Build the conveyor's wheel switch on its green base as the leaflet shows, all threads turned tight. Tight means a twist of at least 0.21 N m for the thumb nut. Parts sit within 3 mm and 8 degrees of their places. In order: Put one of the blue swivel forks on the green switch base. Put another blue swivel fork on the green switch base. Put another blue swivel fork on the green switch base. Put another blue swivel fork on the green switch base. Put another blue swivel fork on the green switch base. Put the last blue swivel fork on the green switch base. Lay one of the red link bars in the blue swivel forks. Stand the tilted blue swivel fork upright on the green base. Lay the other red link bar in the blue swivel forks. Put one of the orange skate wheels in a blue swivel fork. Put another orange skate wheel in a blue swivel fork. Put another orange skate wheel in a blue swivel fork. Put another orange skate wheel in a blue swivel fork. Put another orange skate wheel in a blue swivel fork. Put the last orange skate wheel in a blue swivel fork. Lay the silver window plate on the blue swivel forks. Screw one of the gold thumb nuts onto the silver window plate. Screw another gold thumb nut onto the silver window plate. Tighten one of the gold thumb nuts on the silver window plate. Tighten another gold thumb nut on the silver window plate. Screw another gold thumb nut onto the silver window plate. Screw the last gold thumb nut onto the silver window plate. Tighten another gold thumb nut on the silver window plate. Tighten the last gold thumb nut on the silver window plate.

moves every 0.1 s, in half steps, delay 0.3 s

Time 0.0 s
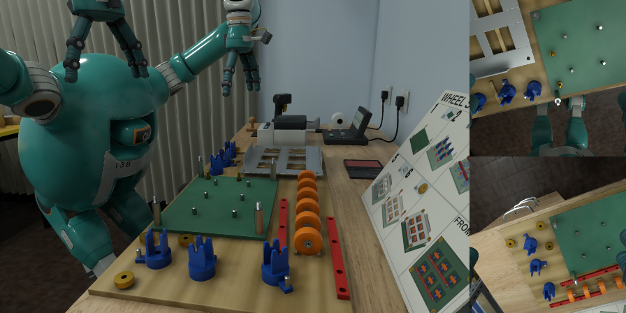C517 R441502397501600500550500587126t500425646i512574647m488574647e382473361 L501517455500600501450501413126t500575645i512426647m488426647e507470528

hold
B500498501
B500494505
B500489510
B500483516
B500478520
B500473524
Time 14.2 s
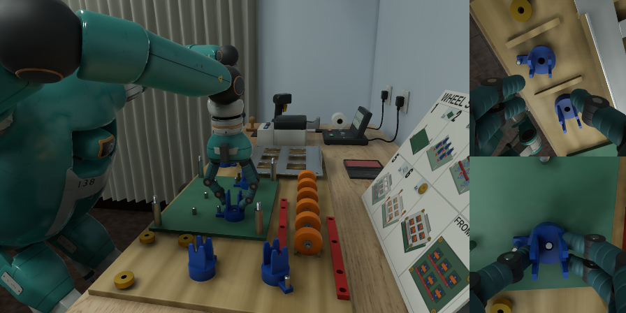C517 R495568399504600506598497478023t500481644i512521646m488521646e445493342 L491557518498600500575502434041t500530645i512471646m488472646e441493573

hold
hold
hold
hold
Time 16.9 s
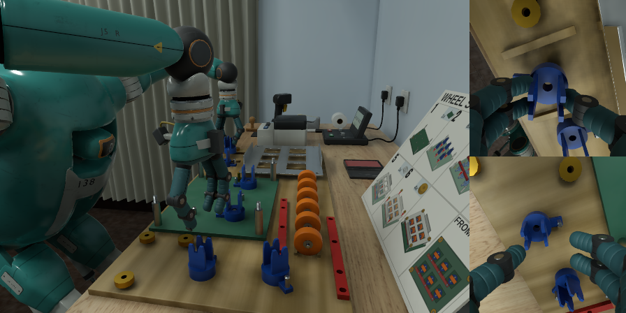C517 R483556360503600501548498588040t500471646i512528646m488529646e420491320 L490566518499600500582501442023t500520644i512480646m488480646e441494573

L485482380500482500500
L484496378499480502500
R500500500 L484500376499480502500e578468409
L484500376500480500500e571466399
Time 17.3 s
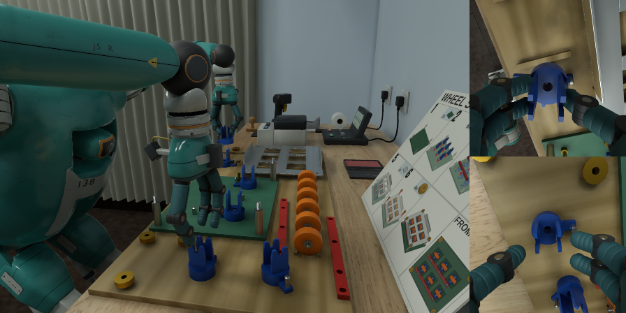C517 R482560357502600500541499591041t500471646i512529646m488529646e418493319 L488554499499600500587500451023t500520644i512480646m488480646e450489566

L484500378500480500500e562470394
R500500500500498500500 L485502378497480501500
L485510386497482501500
R500500500500500500500 L487520402498486499500
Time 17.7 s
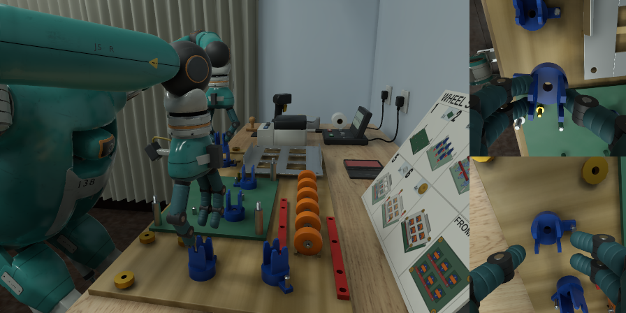C517 R482560357502600500541499591041t500471646i512529646m488529646e418493319 L484554469499600501594501466023t500520644i512480646m488480646e471481541

L492530432500490500500
L495536463500494500500
R500500500 L498528487
L501514498
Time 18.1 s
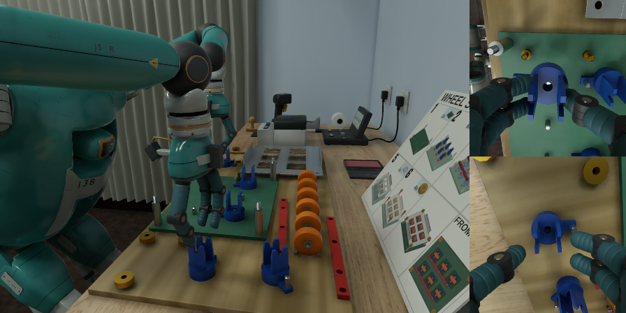C517 R482560357502600500540499592041t500471646i512529646m488529646e418493319 L482558448499600501597502476023t500520644i512480646m488480646e480481520

L500504500498500499500
hold
hold
R500510500 L502506501499500502500
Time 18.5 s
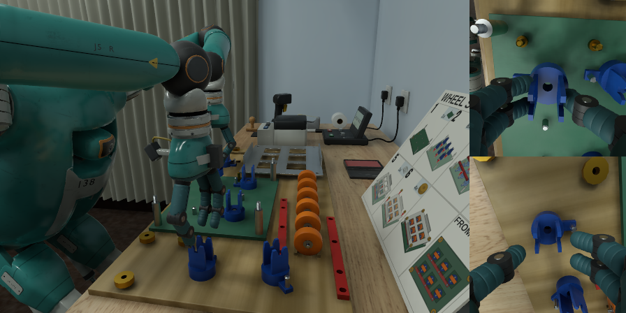C517 R482560357502600500540499592041t500471646i512529646m488529646e418493319 L481562446499600500597501478023t500520644i512480646m488480646e481482518

R499522502499500502500 L502510501501500504500
R499536502 L502514501
R500544500t500504500i500496500m500497500 L502516501501502503500e502502494
R500536500t500505500i500490500m500490500 L502520501
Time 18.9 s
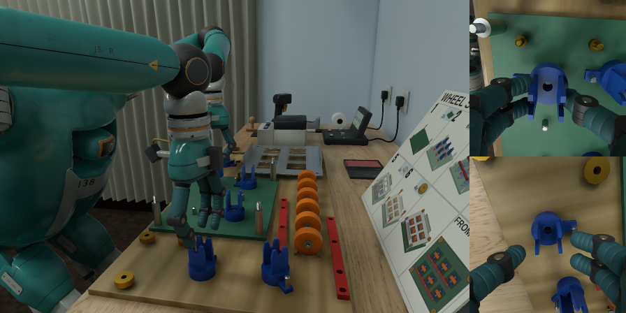C517 R482562358502600500540500592041t500471646i512529646m488529646e419494319 L482563446497600500597503478023t500520644i512480646m488480646e481483518

R498522499t500505500 L500524500
Rt500505500i500496500m500496500 L499522502
R500502500t500505500i500497500m500497500 L500516500
Rt500505498i500496499m500497499
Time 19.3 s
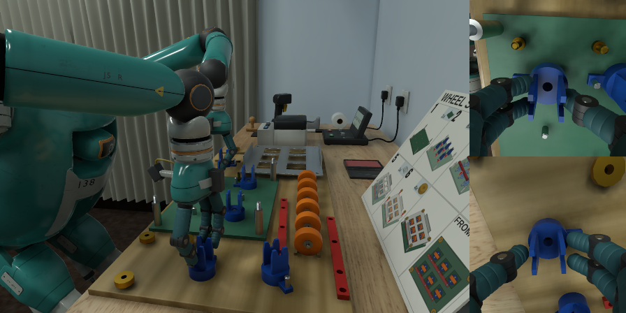C517 R482570357501600500540500592029t500475645i512522646m488522646e420497319 L482568446496600501597504477023t500520644i512480646m488480646e482485517

Rt500515494i500488496m500488496
Rt500524489i500481493m500481493
R500494500500498500500 L500502500
R499472502500496500500i500481493m500481493
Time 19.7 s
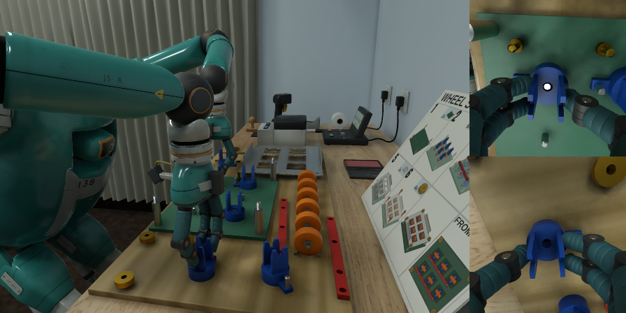C517 R482570357501600499540500592026t500478645i512520646m488520646e420497319 L482569446496600501597504477023t500520644i512480646m488480646e482486516

R500448508500490500500t500522491i500482493e493476502
R497438529500470500500t500521491m500482493e501470509
R491444548500450500500m500483494
R487466567502430501500
